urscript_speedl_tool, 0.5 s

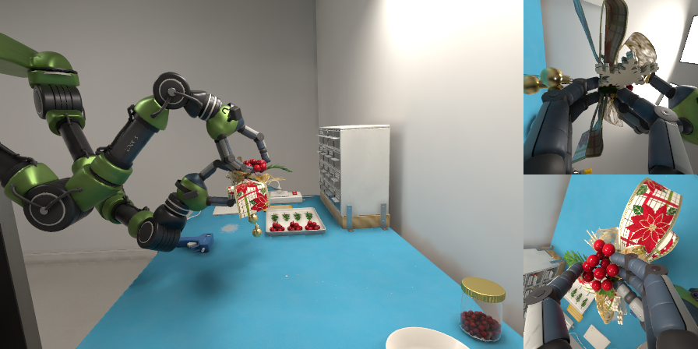R -32 90 652, 45 89 -4, -74 35 -58, 41, tips 0 -48 145, 12 9 146, -12 11 148. L -57 119 669, 97 -23 11, -24 -97 8, 21, tips 0 17 143, 12 -22 146, -12 -20 146. Camera 364, -1 17 99, 100 6 0

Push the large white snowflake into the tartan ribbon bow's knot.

speedl(in_tool([0.000, 0.000, 0.000, 0.00, 0.00, 0.00]), a=5) # right
rq_move(204) # right
set_thumb([0.000, 0.000, 0.000]) # right
set_index([0.000, 0.000, 0.000]) # right
set_middle([0.000, 0.000, 0.000]) # right
speedl(in_tool([0.000, 0.000, 0.000, 0.00, 0.00, 0.00]), a=5) # left
rq_move(242) # left
set_thumb([0.000, 0.010, 0.006]) # left
set_index([0.000, -0.008, 0.003]) # left
set_middle([0.000, -0.008, 0.004]) # left
